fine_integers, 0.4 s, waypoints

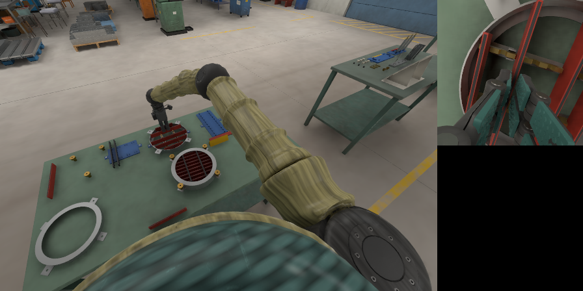R 971 -34 54, -1 0 -100, -100 -10 1, 10. Base. Camera 122 -32 776, 60 -27 -76, -41 -91 0
97137,-3412,5359,23209,-21095,-92,998,0,0,0

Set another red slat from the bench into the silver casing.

95902,-8364,8260,21679,-22682,-65,4202,7,0,-1
